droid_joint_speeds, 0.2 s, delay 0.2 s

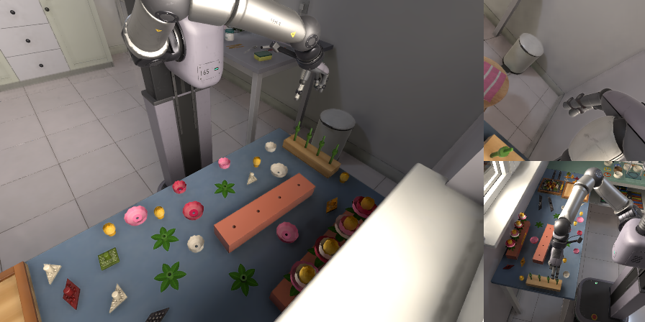R joints 127 14 65 103 -46 -35 -17, 388 163 215, 0 0 -100, 7 100 0, 81, tips 13 -11 103, 20 89 104, 5 90 105, -9 34 56. Torso joints 704. Base. Camera 723 -422 549, -51 50 -70, 66 75 6

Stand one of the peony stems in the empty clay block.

[-0.03, -0.02, -0.09, 0.08, -0.06, 0.14, 0.02, 0.10, 0.001, 0.044, 0.005, 0.000, -0.060, 0.005, 0.002, -0.048, 0.000, 0.000, 0.000, 0.000, 0.000, 0.000, 0.000, 0.00]
